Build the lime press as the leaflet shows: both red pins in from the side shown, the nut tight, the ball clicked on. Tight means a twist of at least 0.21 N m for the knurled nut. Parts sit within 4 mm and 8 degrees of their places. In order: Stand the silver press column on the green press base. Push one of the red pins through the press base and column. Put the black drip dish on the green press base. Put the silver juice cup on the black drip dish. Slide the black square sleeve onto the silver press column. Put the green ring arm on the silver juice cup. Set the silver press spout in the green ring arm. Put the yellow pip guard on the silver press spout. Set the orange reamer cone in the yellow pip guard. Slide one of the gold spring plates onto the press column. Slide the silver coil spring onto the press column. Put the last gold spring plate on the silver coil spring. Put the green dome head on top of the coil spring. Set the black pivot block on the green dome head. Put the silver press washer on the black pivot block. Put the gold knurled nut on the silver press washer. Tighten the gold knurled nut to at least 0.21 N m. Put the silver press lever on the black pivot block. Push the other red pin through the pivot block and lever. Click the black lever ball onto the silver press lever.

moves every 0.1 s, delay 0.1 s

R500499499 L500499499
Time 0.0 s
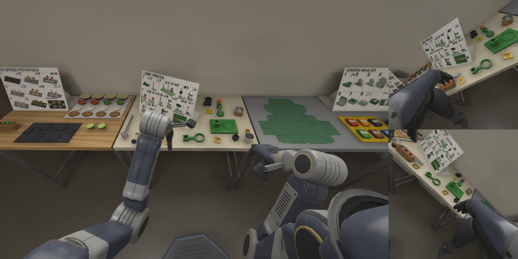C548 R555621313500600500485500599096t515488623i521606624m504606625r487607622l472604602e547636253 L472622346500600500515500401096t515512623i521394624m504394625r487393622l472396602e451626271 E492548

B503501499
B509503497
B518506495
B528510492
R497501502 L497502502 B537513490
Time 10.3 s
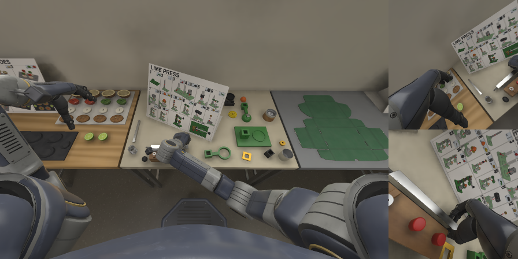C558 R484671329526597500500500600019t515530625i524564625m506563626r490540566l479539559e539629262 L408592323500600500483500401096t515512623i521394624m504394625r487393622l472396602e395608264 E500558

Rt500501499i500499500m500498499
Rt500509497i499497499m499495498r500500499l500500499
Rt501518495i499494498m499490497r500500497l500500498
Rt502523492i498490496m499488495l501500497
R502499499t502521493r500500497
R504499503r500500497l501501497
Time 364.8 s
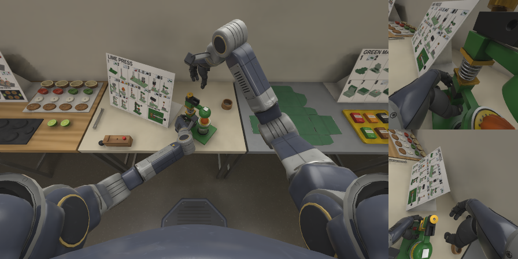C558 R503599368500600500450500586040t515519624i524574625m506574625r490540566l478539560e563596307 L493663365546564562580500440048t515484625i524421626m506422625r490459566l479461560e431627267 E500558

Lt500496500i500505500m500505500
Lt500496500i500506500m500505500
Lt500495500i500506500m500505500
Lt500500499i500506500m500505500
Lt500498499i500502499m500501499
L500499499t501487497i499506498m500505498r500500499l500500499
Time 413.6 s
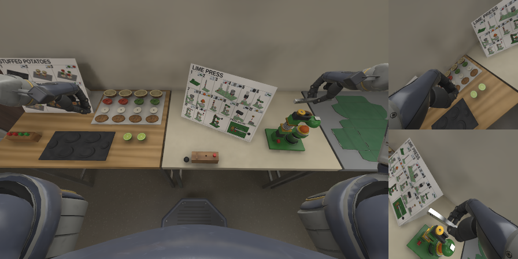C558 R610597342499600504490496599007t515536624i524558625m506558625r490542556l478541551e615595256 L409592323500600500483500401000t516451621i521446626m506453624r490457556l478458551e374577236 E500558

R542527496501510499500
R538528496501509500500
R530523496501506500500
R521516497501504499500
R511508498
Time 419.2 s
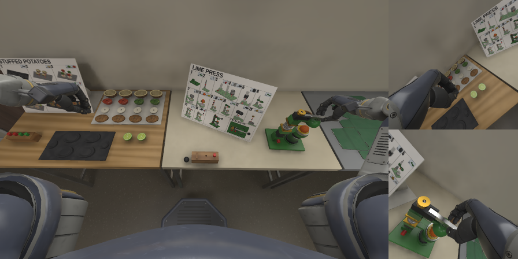C558 R632619340499600508508492599018t515530624i524564625m506563625r490542557l478541551e606609249 L409592324500600500483500401000t516451621i521446626m506453624r490457556l478458551e374577236 E500558

Rr500498507l501498505
Rl500499503
Rr500500504l500500503
Rr500500502l500500502
Rr500500502
hold
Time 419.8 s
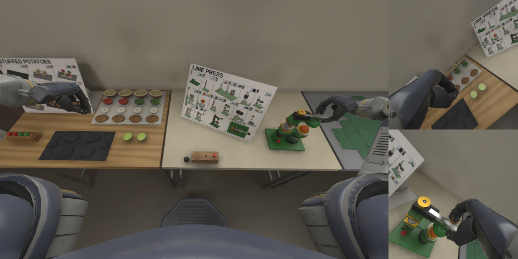C558 R631619340499600508508492599026t515527624i524567625m506567625r490541565l478540558e606609249 L409592324500600500483500401000t516451621i521446626m506453624r490457556l478458551e374577236 E500558

Rl501500501
hold
hold
R501500499l500499501
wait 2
R500488498
R499477497
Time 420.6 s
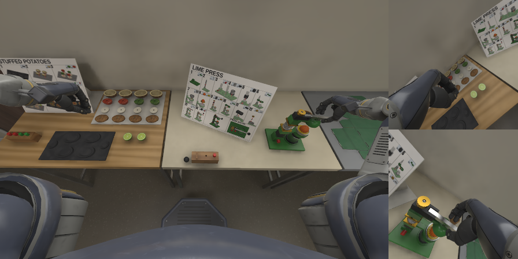C558 R632619340499600508508492599026t515526624i524567625m506567625r490540566l479539560e606608249 L409592324500600500483500401000t516451621i521446626m506453624r490457556l478458551e374577236 E500558

R495472496500500499500
R489473495501501497500
R474480495502501494500e499501496
R459488495503502491500e493509494
R450494497503502489500
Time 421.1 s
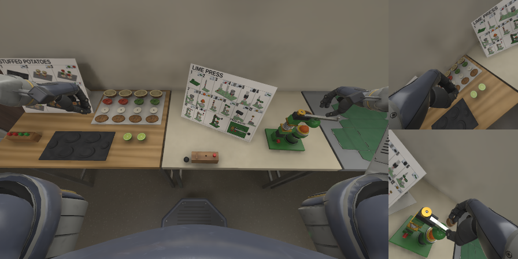C558 R624606339506599510509490599026t515526624i524567625m506567625r490540566l478539560e608606249 L409592324500600500483500401000t516451621i521446626m506453624r490457556l478458551e374577236 E500558

R448498498502502487500
R449504500500502486500
R450510502499501486500
R451515503498500486500e490507514
R453519502497500486500e491505516
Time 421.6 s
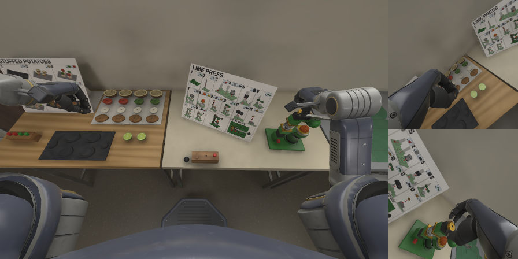C558 R597608339531594511509485599026t515526624i524567625m506567625r490540566l478539560e601613252 L409592324500600500483500401000t516451621i521446626m506453624r490457556l478458551e374577236 E500558

R455523500496500486500e489505518
R457526499496500485500e488505520
R460530498495500485500e487505520
R462532496494499485500e486505520
R464533493494498486500e485505518
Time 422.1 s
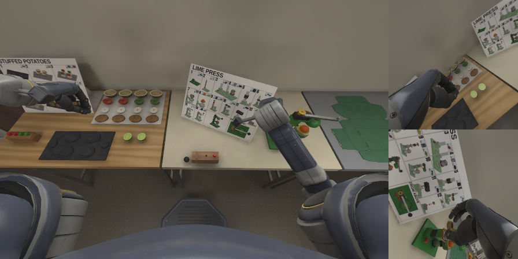C558 R574622339556583504505492599026t515526624i524567625m506567625r490540566l478539560e595616261 L409592324500600500483500401000t516451621i521446626m506453624r490457556l478458551e374577236 E500558

R468533492494498488500e485505515
R475527492495499491500
R483519494497499493500
R492510496
R499503498
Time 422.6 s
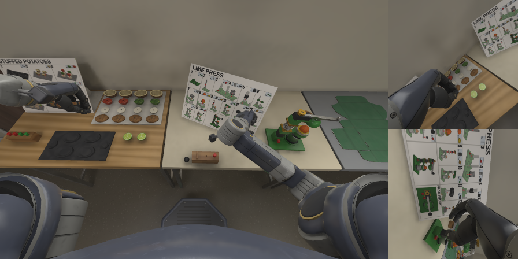C558 R561636335571571499502499600026t515526624i524567625m506567625r490540566l478539560e588618268 L409592323500600500483500401000t516451621i521446626m506453624r490457556l478458551e374577236 E500558

hold
hold
hold
hold
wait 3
B498503500
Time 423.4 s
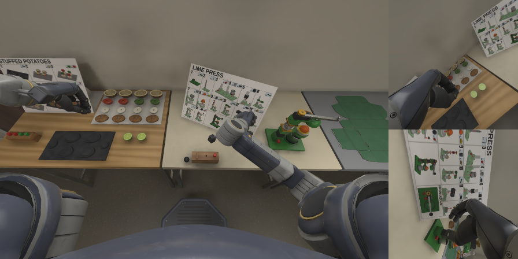C558 R561636335570571499502499600026t515526624i524567625m506567625r490540566l478539560e587619268 L409592323500600500483500401000t516451621i521446626m506453624r490457556l478458551e374577236 E500558

R501500499 B493512500
B486525500
R497498497500500499500 B480537500
B475546500
B472551500
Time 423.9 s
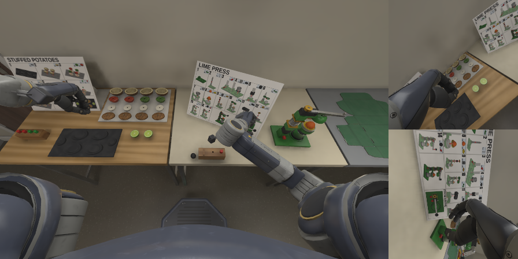C558 R560636335570571499502500600026t515526624i524567625m506567625r490540566l478539560e588619269 L408591323500600500483499401000t516451621i521446626m506453624r490457556l478458551e375577236 E500558

B472551500
B475546499
B479538499
B485528500
B492515500
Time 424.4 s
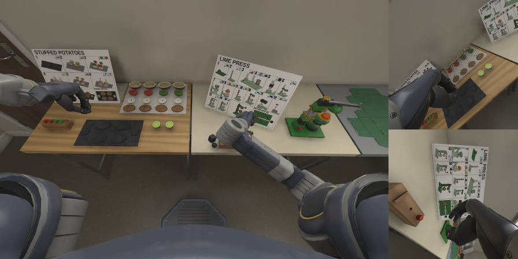C558 R562636336571570499502499600026t515526624i524567625m506567625r490540566l478539560e591619270 L410592324501600500483500401000t516451621i521446626m506453624r490457556l478458551e377577238 E500558

hold
hold
hold
hold
hold
